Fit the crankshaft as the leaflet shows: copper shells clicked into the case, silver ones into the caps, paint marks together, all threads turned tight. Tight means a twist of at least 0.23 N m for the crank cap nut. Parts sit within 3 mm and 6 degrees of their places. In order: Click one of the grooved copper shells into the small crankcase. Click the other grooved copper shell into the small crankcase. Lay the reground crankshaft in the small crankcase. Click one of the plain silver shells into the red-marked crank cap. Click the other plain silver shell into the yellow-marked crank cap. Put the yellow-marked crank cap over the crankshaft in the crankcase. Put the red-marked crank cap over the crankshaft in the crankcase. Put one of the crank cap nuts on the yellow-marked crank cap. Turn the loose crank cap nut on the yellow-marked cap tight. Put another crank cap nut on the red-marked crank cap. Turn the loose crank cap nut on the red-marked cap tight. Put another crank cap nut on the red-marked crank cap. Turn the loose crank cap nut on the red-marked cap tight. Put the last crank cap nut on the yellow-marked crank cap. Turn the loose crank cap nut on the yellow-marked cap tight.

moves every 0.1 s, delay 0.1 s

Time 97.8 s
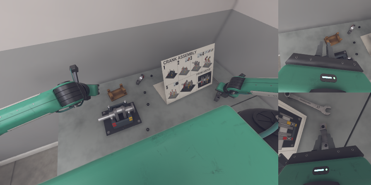C554 R640660362527588538582500442019e655546279 L442616343501571571600501498014e360585259 E478554

R499511499
R499507498
R500504498
hold
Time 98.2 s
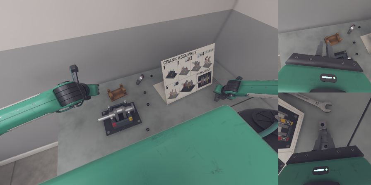C554 R640665362527588538582500442019e654548283 L442616343501571571600501498014e361585259 E478554

hold
hold
R500499499500500500500
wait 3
R499499499500500500510
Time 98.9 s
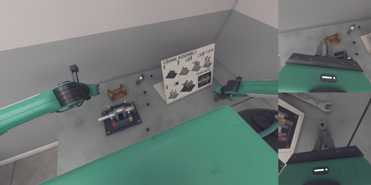C554 R640665362527588538582500442019e654548283 L442616343501571571600501498014e361585259 E478554

R499499499500500500507
hold
hold
R500498499
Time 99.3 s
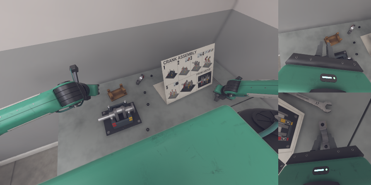C554 R640665362527588538582500442026e654548283 L442616343501571571600501498014e360585259 E478554

R501498500
R502497502
R502496503
R502495503
hold
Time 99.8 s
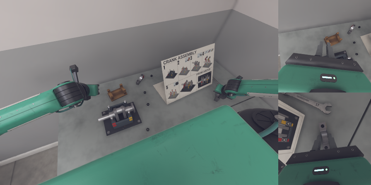C554 R640664363527588538582500442026e654548283 L442616343501571571600501498014e360585259 E478554

hold
hold
R500499498500500500487
hold
hold
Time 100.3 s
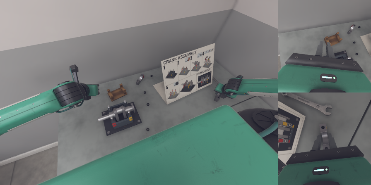C554 R641664364527588538582500442026e654548283 L442616343501571571600501498014e360585259 E478554

hold
R499499499
R499501499
R499504499
R499505499
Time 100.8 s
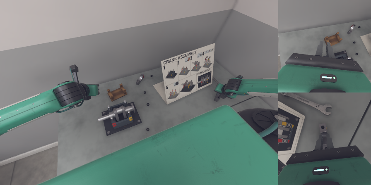C554 R641664364527588538582500442013e654548283 L442616343501571571600501498014e360585259 E478554

R500504499
R500506498
R500508498
R501510498
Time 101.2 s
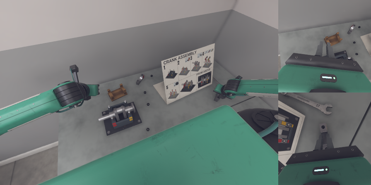C554 R641665364527588539582500442013e654549285 L442616343501571571600501498014e361585260 E478554

R501513498499500500500
R501515498
R501516497
R502501501500500500500
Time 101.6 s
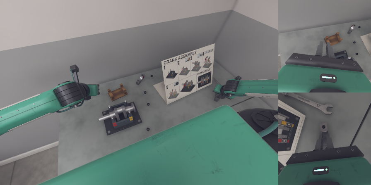C554 R641665365528587540582500442013e655549286 L443617344501571571600500498014e362585261 E478554

hold
R502502501
hold
hold
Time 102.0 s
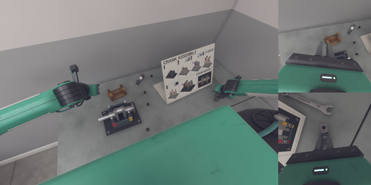C554 R641665365528587540582500442013e654549285 L442616343501571571600501498014e361585260 E478554

hold
R500502498500500501531
R499500496499500501500
R499498493
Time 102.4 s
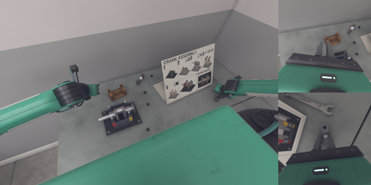C554 R641665365528587540582501443032e654549285 L442616343501571571600501498014e361585260 E478554

R496492490499500501500
R492487488499500501500
R490484486498500501500
R490485486498499502500
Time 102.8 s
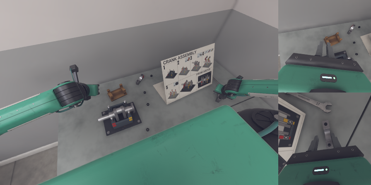C554 R638662361527588538582500442044e654547281 L442616343501571571600501498014e360585259 E478554

R492488489
R495492493499500501500
R498496496
L500500499
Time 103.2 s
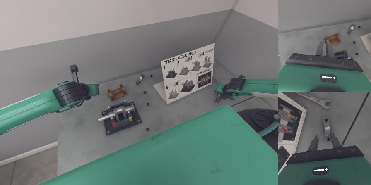C554 R636658358525590536582500443044e655545277 L442616343501571571600501498014e361585260 E478554

hold
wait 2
R502501497500501500500
R505505495499502500500
R506509495
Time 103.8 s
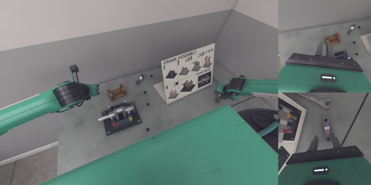C554 R636658357525590536582500442044e655544277 L442616343501571571600501498014e361585259 E478554

R505511496499501501500
R503513497
R501513498
R500510498
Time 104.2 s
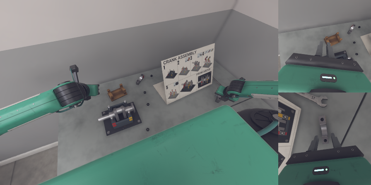C554 R638663356525591534581500441044e655545279 L442616343501571571600501498014e361585259 E478554

R499507498
R499503499
hold
hold
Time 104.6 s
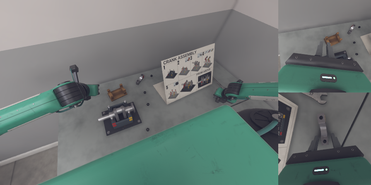C554 R638667356525591534581500441044e654547281 L442616343501571571600501498014e361585259 E478554

R500499499500501500460
R500499499500501500460
R500499499501500500462
hold
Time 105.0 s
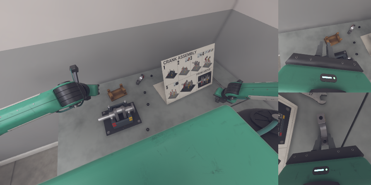C554 R638667356525591534580500440021e654547282 L442616343501571571600501498014e361585259 E478554

hold
R500498498500500499500
hold
R499498499
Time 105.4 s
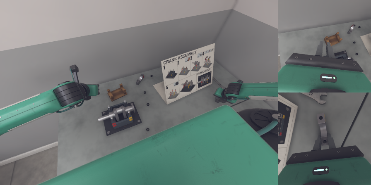C554 R638667355525591534580500441022e654547281 L442616343501571571600501498014e360585259 E478554

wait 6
R499493499 L499499498500500500540
R497487499500500501500 L500499498500501500540
R489478498499498504500 L503496498502504503540
R478471496496496507500 L508493497503508507540
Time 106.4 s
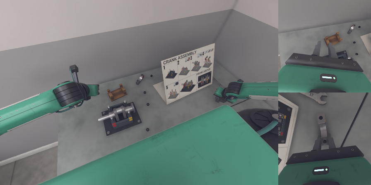C554 R638665355525591534580500441022e654546280 L442616343501571570600501498037e360585259 E478554

R463464493493494513500 L515487496505515512540
R450462491490492519500e502491484 L521482495507521517534
R442460491489490523500e501497488 L524478495509525520500
R438459491488489524500e501502493 L525476495509527521500
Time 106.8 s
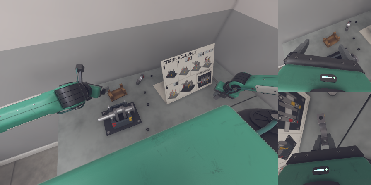C554 R625652353506597525584509446022e656542273 L448612342504566575596517479110e361581263 E478554

R437458490488489524500e501507497 L525476495509527522500
R437456490488490525500 L525475495509527522500
R438456489488490525500 L525475494509527521500e503467513
R438455489487489525500 L525474494509528521500e504462512
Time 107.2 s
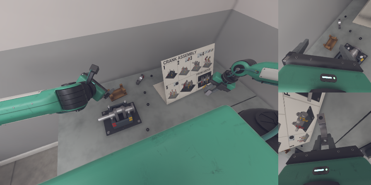C554 R600636350471595506585529456022e656543271 L459602341514559579571549450110e362570269 E478554

R438455489487489525500 L524475493509527522500
R439453490488489525500 L524475493509527522500
R440453489488490525500 L524475493509527521500
R440452488487489525500 L525474493509528521500e508454507
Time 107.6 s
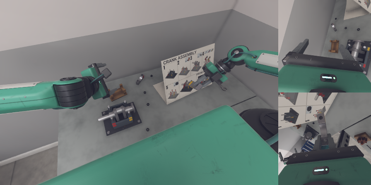C554 R575618345441579483577550461022e655547278 L469592339527556579529573438110e364555273 E478554

R440452488487489525500 L524475493509527522500e511451507
R441452489487489525500 L524475493509527522500e514447505
R442452490487490525500 L524476492509527522500
R442451490487490525500 L524475492509527522500
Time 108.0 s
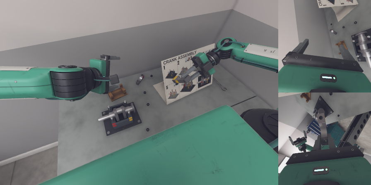C554 R551599341423549460563567461022e651552291 L479583336540556572481582446110e368535276 E478554

R443452489487489524500 L523476491509527521500
R444453489487489524500 L523476491509528521500e527440493
R446456490487490524500 L523476491509528522500e533437490
R450459491488491522500 L523476492509527522500
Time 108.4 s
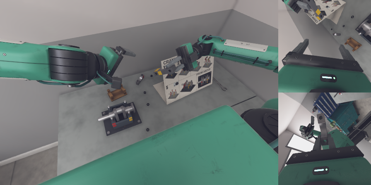C554 R528580337420513442545577455022e643557309 L490573333548561563440575473110e377512275 E478554

R462469492491493517500e471512536 L522478492508526521500
R474479494494495511500e480507524 L520480492508524519500
R486489496497498506500e487504514 L516485492507519515500
L511491494505513510500
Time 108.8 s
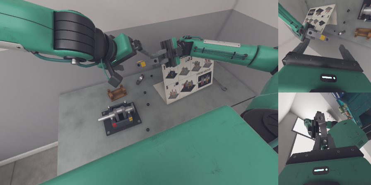C554 R513568334426486434531580448022e633561322 L499564331550569552416554508110e393489269 E478554

L505495496502506505500
L501498498500502502500
hold
R499498498
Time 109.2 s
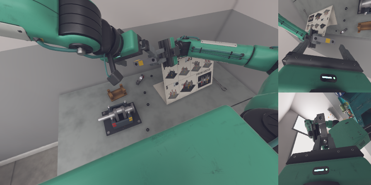C554 R511567334427484434529580448022e632562324 L502562330549572549413545520110e396486269 E478554

hold
R500498498500500501500
R499498498
R499498498
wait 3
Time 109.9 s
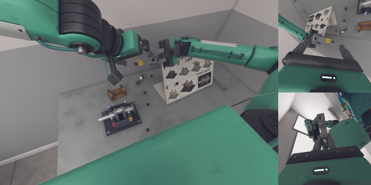C554 R511567334427483434529580448022e632562324 L502562330549572549413545520110e396486269 E478554

hold
R499499497
L499499498
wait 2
L502502501501500500500
R500498498 L505506505
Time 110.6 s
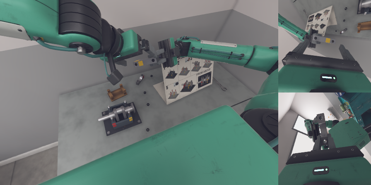C554 R511567334427483434529580448022e632562324 L502562330549572549413545520110e396486269 E478554

L508510508501500500500
L510512510501501500500
L510512510
L508511508501500500500
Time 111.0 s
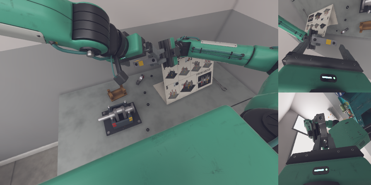C554 R511567334427483434529580448022e632562324 L505566334549572549413545521110e400488273 E478554

L506509505e511504509
L504506502e508502506
L502502500e505502504
Le501502503
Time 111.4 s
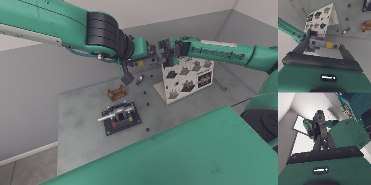C554 R511567334427483434529580448022e632562323 L508570337549571550413545521110e404489277 E478554

hold
hold
L499500498500500500460
L500500498500500500460
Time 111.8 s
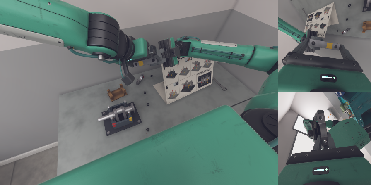C554 R511567334427483434529580448022e632562323 L508570337549571550413545521110e404490278 E478554

L500499498500500500460
L499499498500500500490
L499499498500500500490
R499498498 L499499498500500500490
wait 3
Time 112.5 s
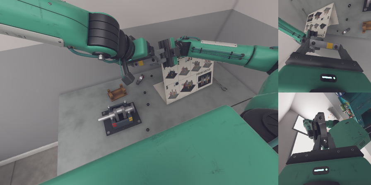C554 R511567334427483434529580448022e632562323 L508570337549571550413545521096e404490278 E478554

hold
R499499498500499500522
hold
R499499498500500500500
L499498498501500500500
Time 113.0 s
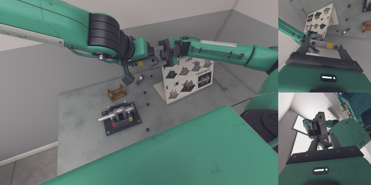C554 R511567334427483433530580448044e631562324 L508570337549572550413545521096e404490278 E478554

R502500500
R505500503
R512502509
R520504516
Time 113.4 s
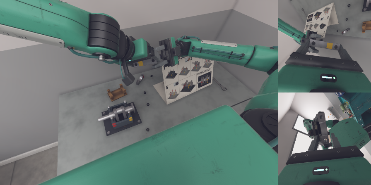C554 R513567335427483434529580448044e632562323 L508570337549572550413544521096e404490278 E478554

R525507521502500499500 L498500497499498499500
R525509521506501498500 L495505496496494497500
R519512517512502495500 L489512494491487495500
R511517510520503492500 L482521492486481492500
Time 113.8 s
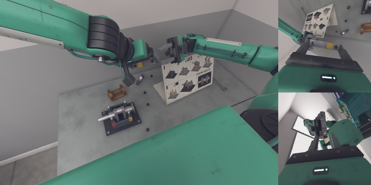C554 R523571344426488434530582452044e634561321 L507572337548572550413547515096e403490278 E478554

R503520504526504489500 L479527490483476490500
R499522502529505487500 L478531489481473489500e488520509
R499522502530505487500 L479532489481472489500e489521509
R501522503531505487500 L480533489480471489500e487524510
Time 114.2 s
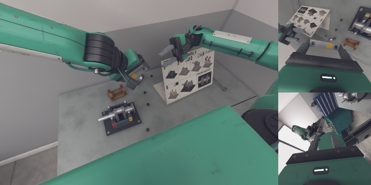C554 R524580347423524440542589482044e637558318 L499584333541579546423557471096e399497281 E478554

R500521503530504487500 L481534489480471489500e486527510
R500520504529504487500 L481534489480471489500e485529509
R500517503525504489500 L481534489480472488500e485531507
R500511502518503492500 L481534489480472488500e483531505
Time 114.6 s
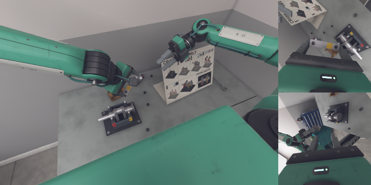C554 R525589349428558462557581516044e639555314 L491599330536585538453552429096e393508285 E478554

R500506500511502496500 L482533490480472489500e483531504
L482533490480472489500e482533502
R500500499 L483534490480471489500e482534500
L484534489480471489500e481535498
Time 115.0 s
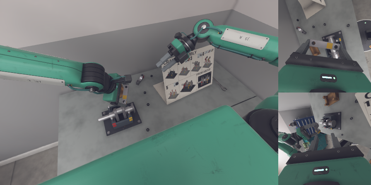C554 R525592350430566473561575525044e641554312 L484614326537589528495531405096e385521286 E478554

L486532490482474490500e482534497
L488529492485478491500e486530497
L491523494489484493500
L495514496493491496500
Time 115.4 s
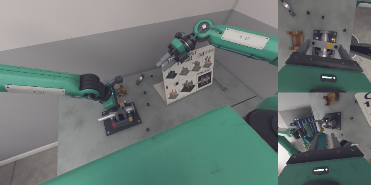C554 R525591350430566473561575525044e641554312 L479628323541589519532505406096e379535285 E478554

L498507497497496498500
hold
hold
hold
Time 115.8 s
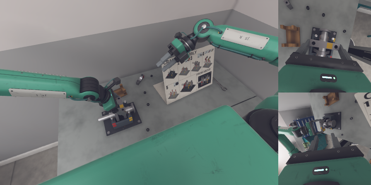C554 R525591350430566472561575525044e641554312 L478631323542589518538500407096e377539285 E478554

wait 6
L500497498
hold
hold
hold
L504498501
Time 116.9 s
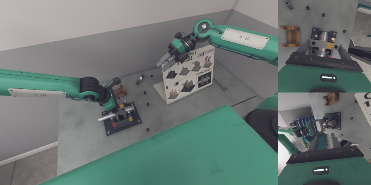C554 R525591350430566472561575525044e641554312 L478630323542589518538501407096e377539285 E478554

L509499503
L514500505
L516502506
L512504504501500500500
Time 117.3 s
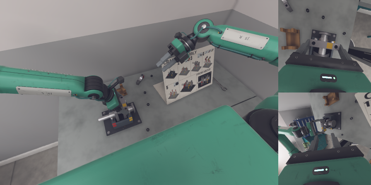C554 R525591350430566472561575525044e641554312 L482631325542589517538500407096e380540287 E478554

L506505501
L500506498
L499507498e502504502
L499506498
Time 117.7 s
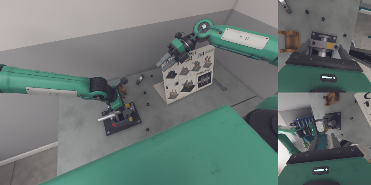C554 R525591350430566472561575525044e641554312 L485634326542589518538501407096e383543290 E478554

L500503499
L500501499
hold
hold
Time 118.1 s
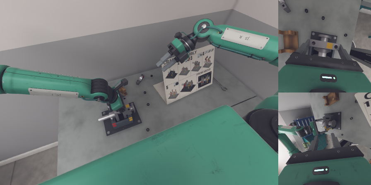C554 R525591350430566472561575525044e641554312 L485636326542589518537501407096e384544291 E478554

hold
L499503498
L499508498
L499514498500500500500
L500517498
L500516498
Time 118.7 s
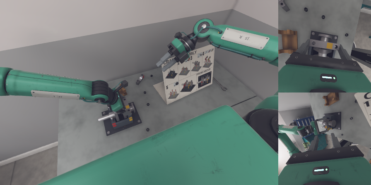C554 R525591350430566472561575525044e641554312 L485640326542589518537501407096e384546291 E478554

L500513498e504508503
L500508498
L499504498
L499502498
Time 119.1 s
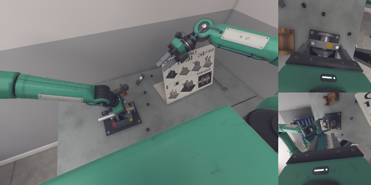C554 R525591350430566472561575525044e641554312 L485645326542589517537501407096e385550292 E478554

hold
hold
L499499499500500500500
hold
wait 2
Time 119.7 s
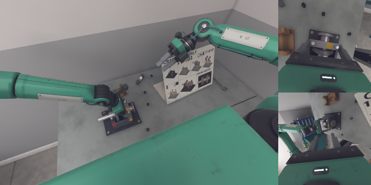C554 R525591350430566472561575525044e641554312 L485645326542589517537500407096e385550292 E478554

L500500498501500500510
L500501498
hold
hold
L499493498
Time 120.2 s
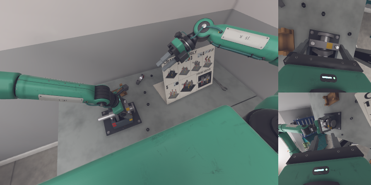C554 R525591350430566472561575525044e641554312 L485646326542589518537501407106e385551292 E478554

L499485499
L500473503501498500500
L502464509501496499500e500478498
L505460521502493497500e502477499
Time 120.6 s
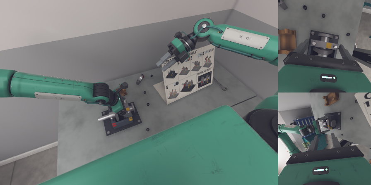C554 R525591350430566472561575525044e641554312 L485640327542589519538501408106e384547291 E478554

L508460534503491496500
L511468546504488495500
L512476555505486495500
L513487560505486495500e522508515
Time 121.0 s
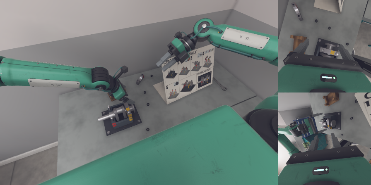C554 R525591350430566472561575525044e641554312 L488625340543586527550503413106e386540292 E478554

L513496562505486495500e526512517
L514506562505486495500e531519519
L513515559505486494500e533527519
L512524555505486494500
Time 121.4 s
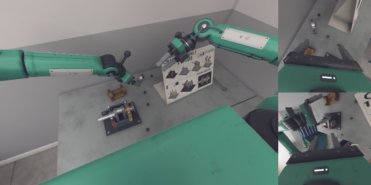C554 R525591350430566472561575525044e641554312 L494623366542581541566503425106e396544298 E478554

L510533550505485495500
L508543542505485495500
L506548533505486495500
L503548522504489496500
